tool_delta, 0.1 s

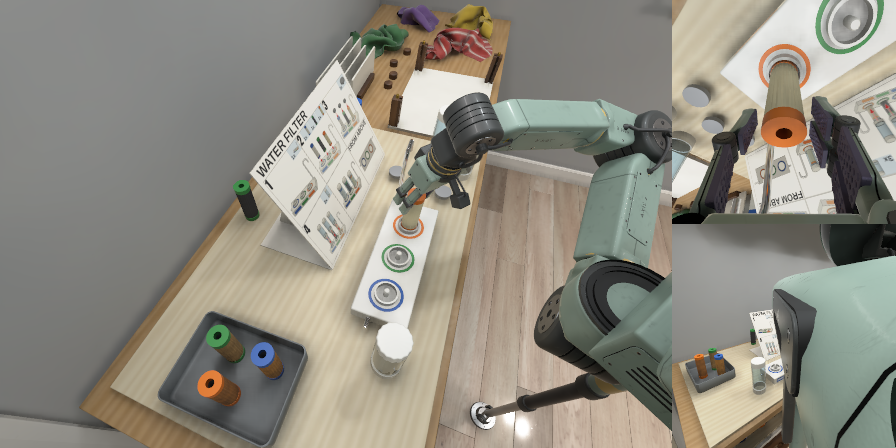R 159 536 459, -14 95 27, -88 0 -47, 54. Base. Camera 685, -2 81 59, 100 2 0

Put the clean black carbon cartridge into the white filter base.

R500500500500500500503 B500500500
